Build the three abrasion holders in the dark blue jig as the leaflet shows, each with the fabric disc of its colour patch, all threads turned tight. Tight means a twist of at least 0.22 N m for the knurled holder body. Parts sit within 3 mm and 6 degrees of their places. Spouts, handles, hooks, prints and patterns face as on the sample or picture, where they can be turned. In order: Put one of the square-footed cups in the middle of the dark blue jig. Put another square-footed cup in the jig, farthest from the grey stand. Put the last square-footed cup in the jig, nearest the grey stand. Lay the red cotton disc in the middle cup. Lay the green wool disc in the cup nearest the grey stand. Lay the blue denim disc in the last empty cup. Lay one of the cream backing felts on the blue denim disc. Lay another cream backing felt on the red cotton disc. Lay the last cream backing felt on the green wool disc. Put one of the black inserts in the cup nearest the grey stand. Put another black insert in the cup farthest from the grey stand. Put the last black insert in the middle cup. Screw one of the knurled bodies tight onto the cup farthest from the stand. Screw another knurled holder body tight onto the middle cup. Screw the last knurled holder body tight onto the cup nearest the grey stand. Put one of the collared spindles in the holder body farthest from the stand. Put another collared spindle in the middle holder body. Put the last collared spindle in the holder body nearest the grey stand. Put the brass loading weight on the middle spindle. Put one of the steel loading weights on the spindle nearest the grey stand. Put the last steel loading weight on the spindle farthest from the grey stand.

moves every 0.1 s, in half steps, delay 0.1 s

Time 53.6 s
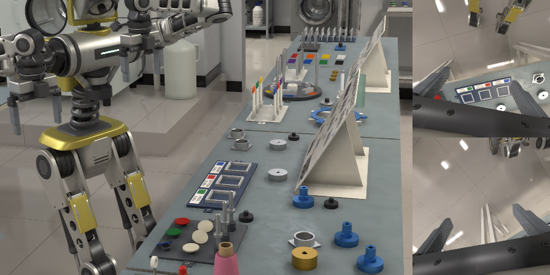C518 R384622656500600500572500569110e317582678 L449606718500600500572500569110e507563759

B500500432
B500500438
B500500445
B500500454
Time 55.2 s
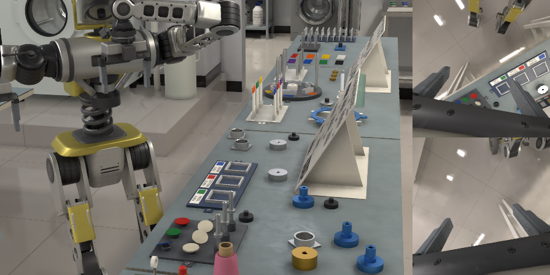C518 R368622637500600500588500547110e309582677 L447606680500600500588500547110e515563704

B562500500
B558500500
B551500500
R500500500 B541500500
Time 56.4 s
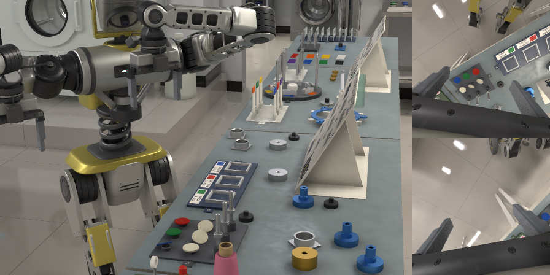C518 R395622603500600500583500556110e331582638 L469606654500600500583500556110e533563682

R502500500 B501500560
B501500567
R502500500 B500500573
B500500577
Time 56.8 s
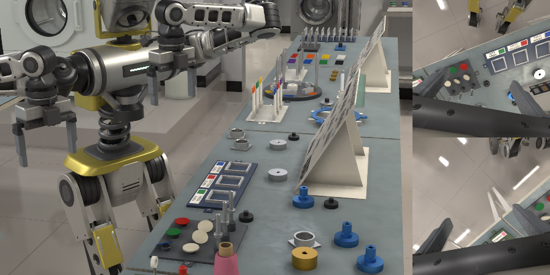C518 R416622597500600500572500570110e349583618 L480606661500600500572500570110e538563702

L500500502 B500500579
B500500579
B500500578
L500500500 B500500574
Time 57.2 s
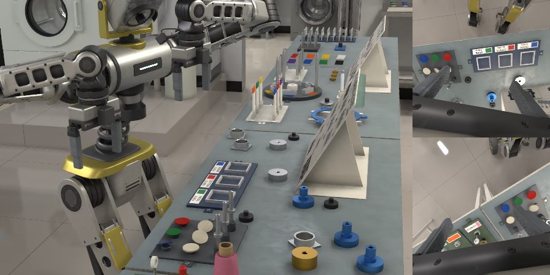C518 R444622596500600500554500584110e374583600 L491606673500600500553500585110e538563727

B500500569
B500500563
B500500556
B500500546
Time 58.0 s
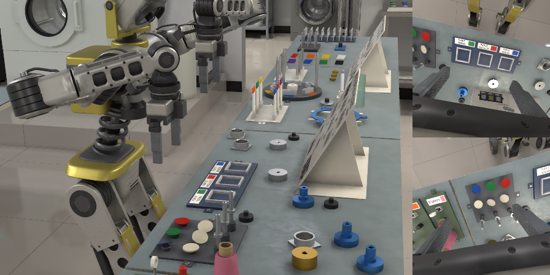C518 R476622603500600500529500596110e407583588 L501606689500600500528500596110e531564754

hold
hold
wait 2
R502502500
R504504499502502500500
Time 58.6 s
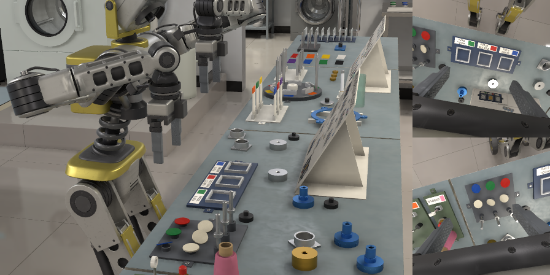C518 R475622603500600500529500596110e406582588 L501606689500600500529500596110e531563754

R508508500506504499500e505510497
R515512501507504496500e507518495
R521516502509506496500e513520493
R525520501509506496500e515524491
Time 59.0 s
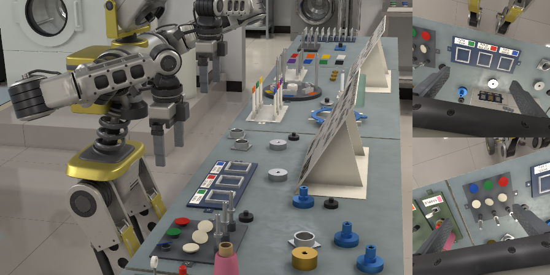C518 R478624603502600504531496595110e408585587 L501606689500600500529500596110e531563754

R529524504512506498500e524528489
R538526505512506498500e529526490
R542528508512506498500e533524489
R545530509510506498500e535524491
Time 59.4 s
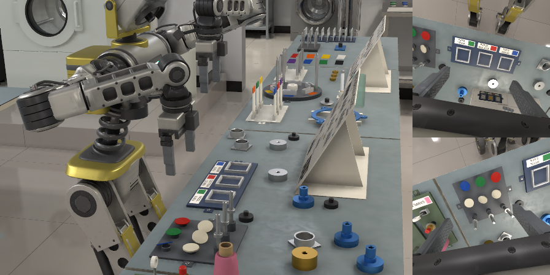C518 R486630604504599514536486592110e414591585 L501606689500600500528500596110e531563754

R547528511508506498500e541518492 Le498498500
R549528511506506501500e545514491
R555524509504506501500e553506491 Le498498500
R553524510500504502500e554498493
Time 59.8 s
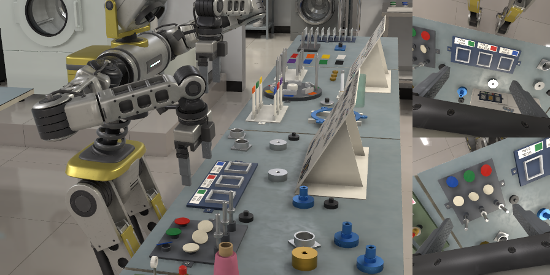C518 R495635606505598518540481590110e424594584 L500606689500600500529500596110e531563754

R546520505496504503500e548490496 Le498498500
R543518502495504503500e549484498 Le498500498
R540514496491504504500e545482501
R535510493489504504500e541478502 Le504506497
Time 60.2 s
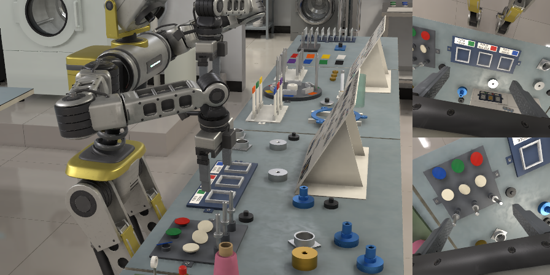C518 R505639607503599515543485589110e435591583 L501606689500600500528500596110e531562754

R530508488488504502500e533476504
R527504484488504502500e529474504
R521500484488504502500e525472505
R517498484488504500500e519478504
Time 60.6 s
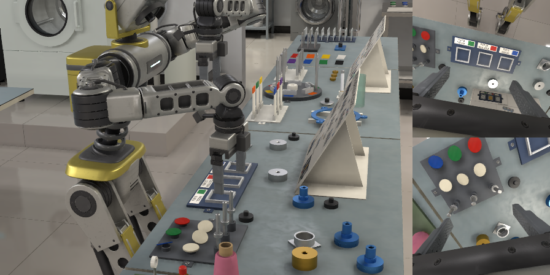C518 R511641604500600507545494589110e441586584 L501606689500600500528500596110e531564754

R514498487490504500500e513484504
R508500490494504501500e513488504
R505498493496502501500
hold
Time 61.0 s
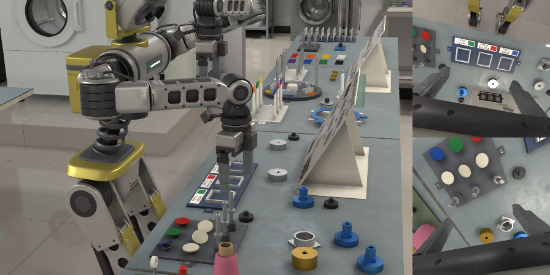C518 R514641601500600501548500588110e444583585 L501606689500600500529500596110e531564754

hold
hold
R508494500500498500460 L504494511500498500460
R520490500500498500460 L509490527500496500460
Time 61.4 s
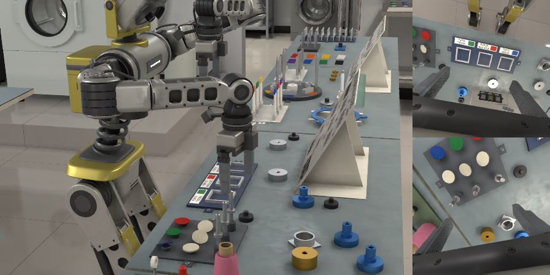C518 R514640601500600500548500588101e444583585 L501606690500600500528500596101e531564754

R543500500500496500467 L516504552500496500467
R563518498500494500500 L523526575500496500500
R579534498500494500500 L530542590500496500500
R587544497500496500500 L532550598500494500500e503540609
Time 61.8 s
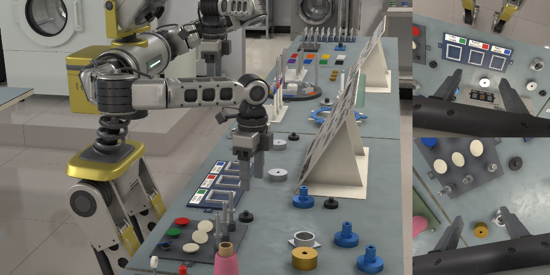C518 R527643601500600500544500590068e456583588 L505610704500600499525501597068e534568770

R587550497500496498500 L532552598500494500500e492542614
R585556497500494498500 L530552598502494502500e482544614
R579564497500494498500 L530552598502494500500
R569570498500494498500 L531554596502494500500
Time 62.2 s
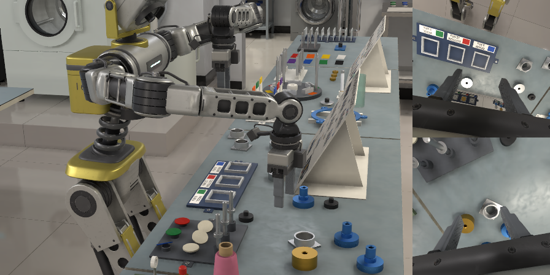C518 R545655600500600501541500591068e474588597 L512622726500600499521501598068e530578795

R549572498 L531556596502494500500
R528568498 L529556594500494500500
R514552497500498500500 L529560592500492500500
R504532499 L528564590502492500500
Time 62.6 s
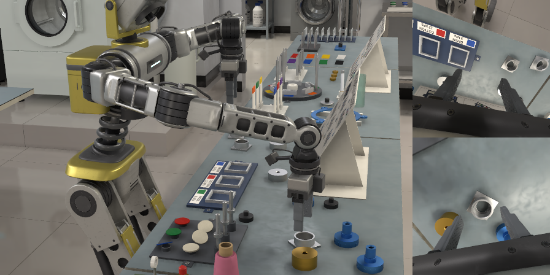C518 R552669600500600501539500592068e482596603 L518634746500600499516501599068e515589818

R502514500 L527570586502494500500
L526576580500494500500
R500500500 L523584573500494500500
L520590561502494500500
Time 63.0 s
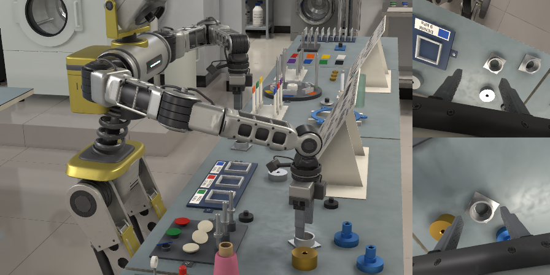C518 R552671600500600501539500592068e483597604 L524651763499600499511501599068e497594831

L515588544502496498500
R500500498 L510582531500496498500
L505564515
L501542506
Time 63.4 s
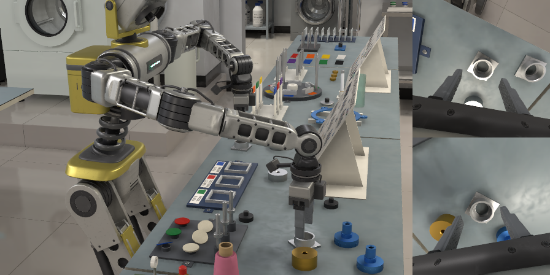C518 R552671600500600501539500592068e483597603 L526668771500600500509500600068e493596833

L500520500
hold
hold
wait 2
L500514500
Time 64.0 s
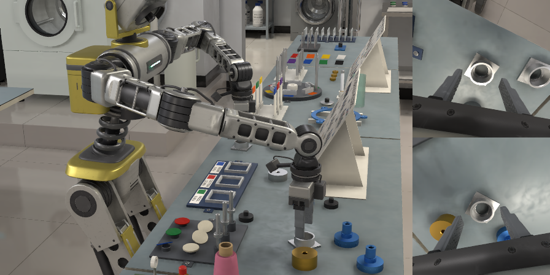C518 R552671600500600501539500592068e483597603 L526671771500600500508500600068e494596832

L500528500
L500532498
L498526498
L498514500
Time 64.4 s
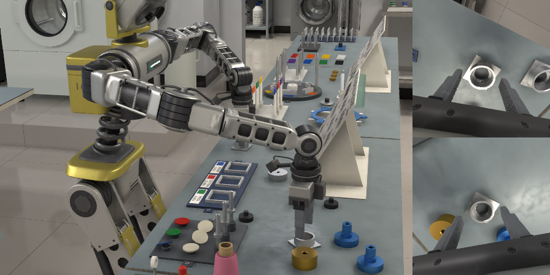C518 R552671600500600501539500592068e483597603 L526676770500600500508500600068e495598832

hold
hold
hold
L500500500500498500475
hold
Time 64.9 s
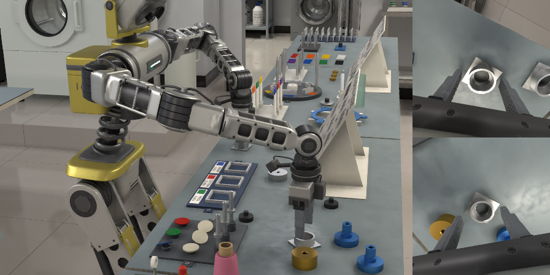C518 R552671600500600501539500592068e483597604 L526677771500600500508500600068e495598832

hold
L500500500500502502494
hold
L500500500500500500493
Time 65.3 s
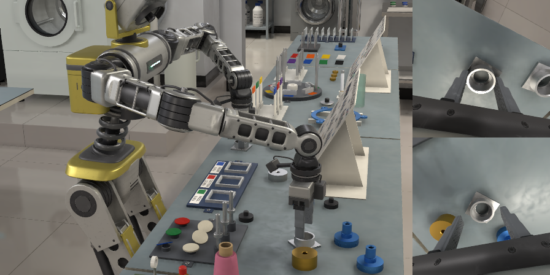C518 R552671600500600501539500592068e483597604 L526677771499600500508500600048e495598831

L500492498500498500504
L501476496
L497462476
L491460447502498500500e543500479
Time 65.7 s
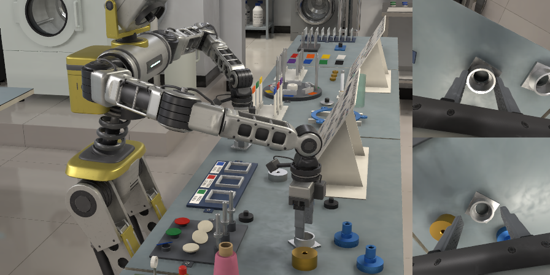C518 R552671600500600501539500592068e483597604 L526674770499600500507500600048e496597831

L488468419502496500500
L486478399500496500500
L480488390498496500500
L480492388498494500500
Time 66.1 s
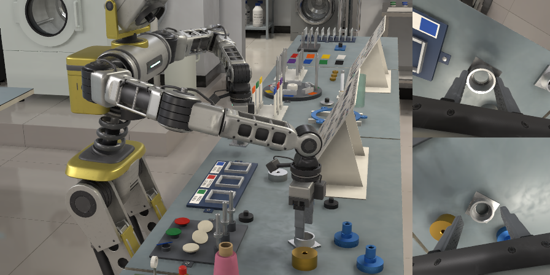C518 R552671600500600501539500592068e483597603 L523668751499600501505499600048e514600819

L482494389500494500500
L482494387500494500500
L482494387
L482494387498496498500e549510380
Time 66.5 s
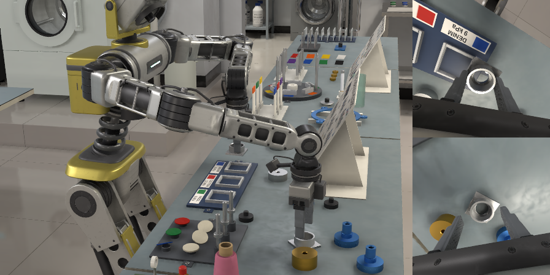C518 R552671600500600501539500592068e483597603 L519667727499600501501499600048e530605795

L480494388498494498500
L480494388498494500500
L484500397500496500500
L487510413500496500500
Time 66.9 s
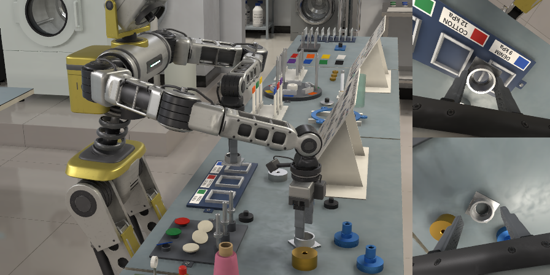C518 R552671600500600501539500592068e483597604 L515666703500600500497500600048e536607769

L490518439
L494526469
L498522490
hold
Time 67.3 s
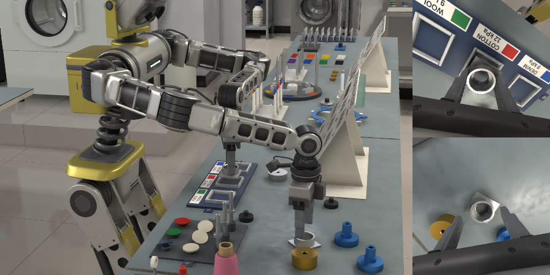C518 R552671600500600501539500592068e483597604 L513671692500600501495499600048e536611760

hold
L500500500
hold
L500504500
L498508502498498498500
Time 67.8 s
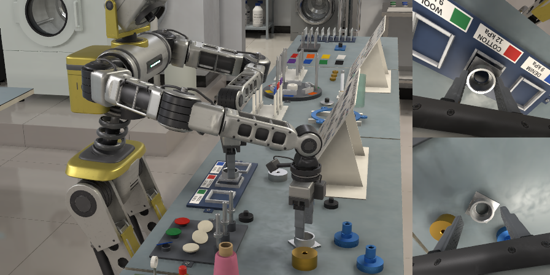C518 R552671600500600501539500592068e483597604 L513671692500600500495500600048e536611761

L498514502
L498520502
L500518500
hold
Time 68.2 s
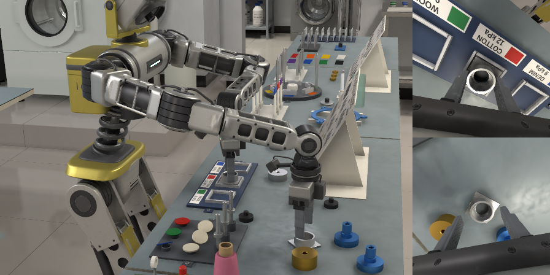C518 R552671600500600501539500592068e483597604 L513675693500600499495501600048e535613761

L500502500
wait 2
L500504500500500500520
hold
L500502500
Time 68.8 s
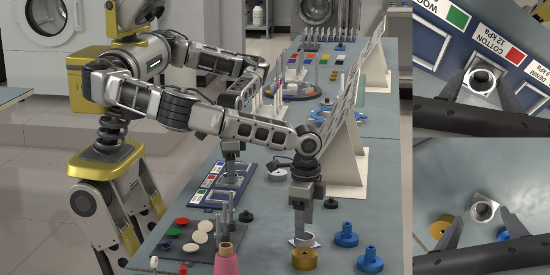C518 R552671600500600501539500592068e483597604 L513676693500600500495500600068e535613761

hold
L500490500
L500476500
L500464512
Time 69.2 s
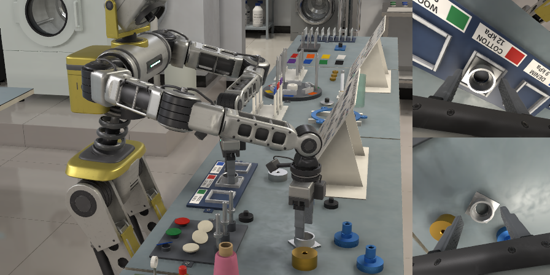C518 R552671600500600501539500592068e483597604 L513672693500600499495501600068e535612761

L504460532500502500500
L507468558
L509480584500502500500
L510490602502504502500
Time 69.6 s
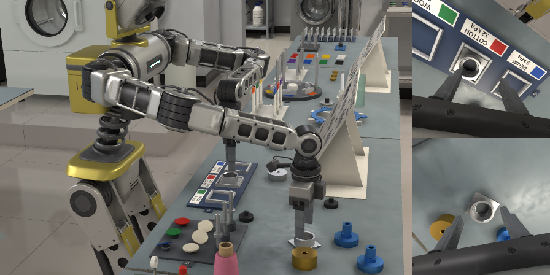C518 R552671600500600501539499592068e483597604 L514666704501600499496501600068e536608773

L511496608502504502500
L511500608500504500500
L509500606500504500500
L509500608502504500500
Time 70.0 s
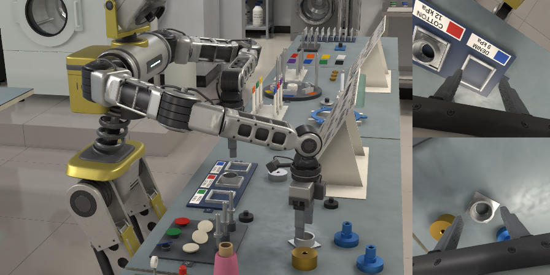C518 R552671600500600501539500592068e483597604 L516666727500600499499501600068e529604799

L511498608502504500500
L511498608502504502500
L511498608500504502500
L511500608500504500500
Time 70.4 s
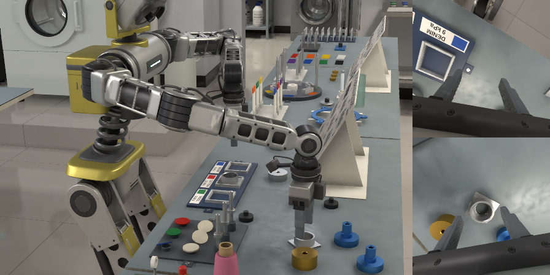C518 R552671600500600501539499592068e483597604 L519665753500600499502501600068e511600822

L511500608502504500500
L511498608502504500500
L513498607502504500500
L511498608502504500500
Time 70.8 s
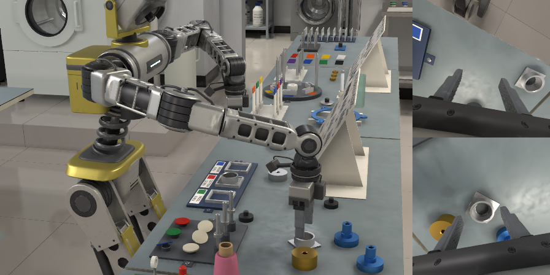C518 R552671600500600501539499592068e483597604 L521665774500600500505500600068e487594835

L511500608500504500500e403484525
L510504600
L509514586500502500500
L506522562
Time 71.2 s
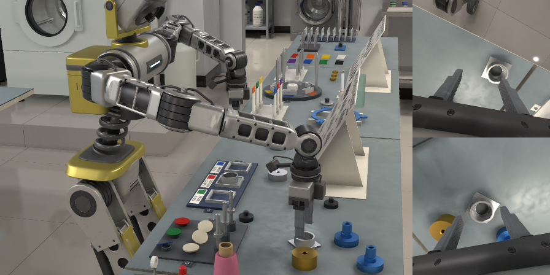C518 R552671600500600501539500592068e483597604 L523667796500600499507501600068e469590839

L504526532502502500500
L502520512
hold
hold
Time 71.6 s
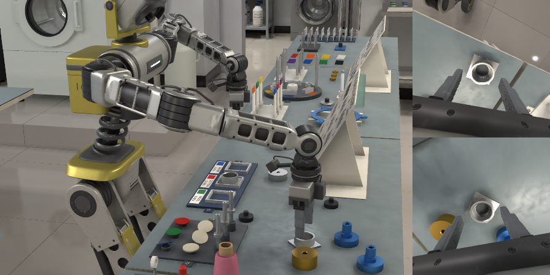C518 R552671600500600501539500592068e483597603 L523670799500600500508500600068e468590839

hold
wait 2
L500500498
hold
hold
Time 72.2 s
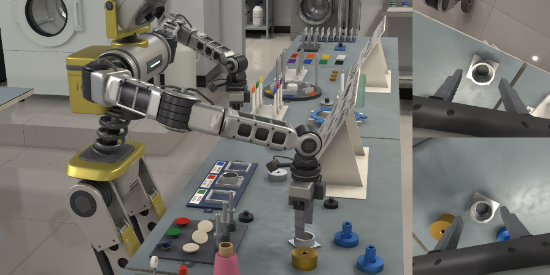C518 R552671600500600501539500592068e483597604 L523670799500600500508500600068e469590839

hold
L500516500
L500530502
L500534502
L500528502
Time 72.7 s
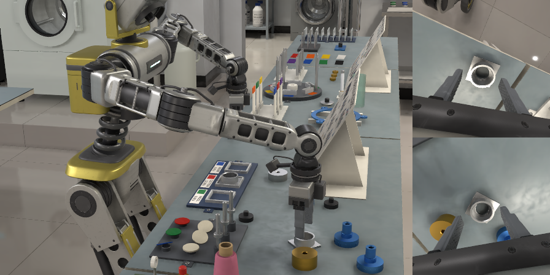C518 R552671600500600501539500592068e483597603 L523674799500600500508500600068e471590838

L500516500
hold
hold
hold
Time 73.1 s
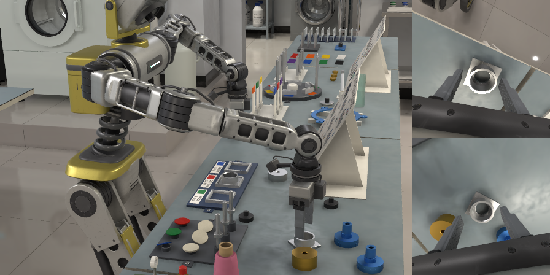C518 R552671600500600501539500592068e483597603 L523677799500600500508500600068e472590838

L500500500500500500476
hold
hold
L500500500500500500494
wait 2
L500490500
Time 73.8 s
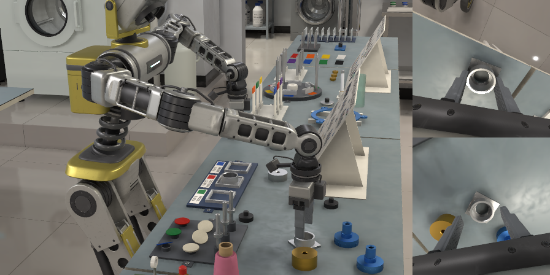C518 R552671600500600501539500592068e483597603 L523677799500600500508500600047e472590838

L499474496
L499464476
L499462445500502500500
L497466415
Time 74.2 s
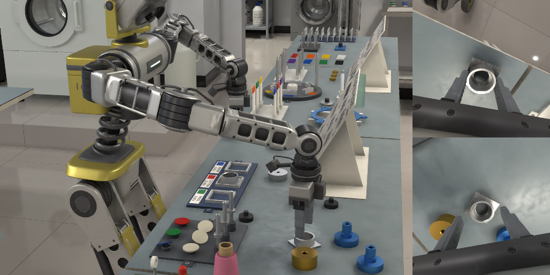C518 R552670600500600501539500592068e483597604 L523672796500600500508500600047e473590838

L496478397500502500500
L496488389500502500500
L495494385
L495494385500502500500e617522450
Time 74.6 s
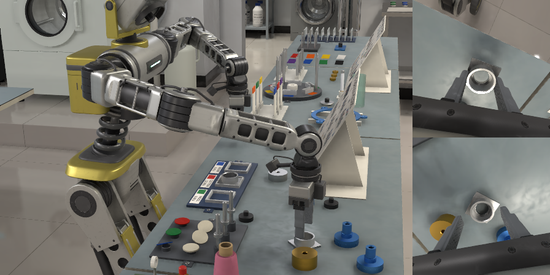C518 R552671600500600501539500592068e483597603 L523668773500600501510499600047e492596833

L495494385e617518434
L498492386500502500500
L493494385
L493494385498502500500
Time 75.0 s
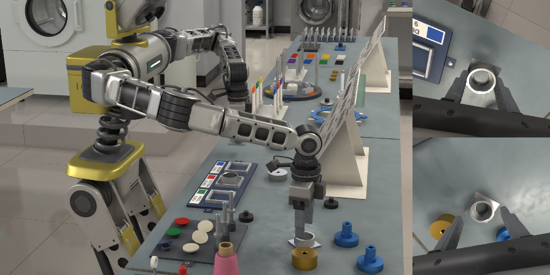C518 R552670600500600500539500592068e483597604 L522667749500600501511499599047e516600816

L495494385498502500500
L495500393
L496510407500502500500
L497520435
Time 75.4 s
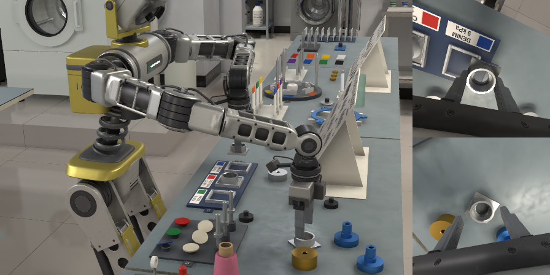C518 R552671600500600501539500592068e483597604 L521667725500600501512499599047e531604794

L498526468
L500522490
L500510498
hold
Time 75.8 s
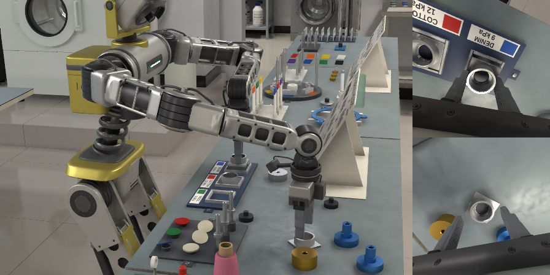C518 R552671600500600501539500592068e483597604 L521671719500600501512499599047e532607789

hold
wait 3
L500498502
hold
hold
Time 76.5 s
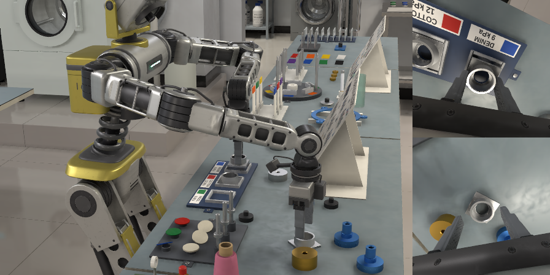C518 R552671600500600501539500592068e483597604 L521671719500600501512499599047e532607789

hold
L498506500498500500500
L498512502
L498518502
L498520500
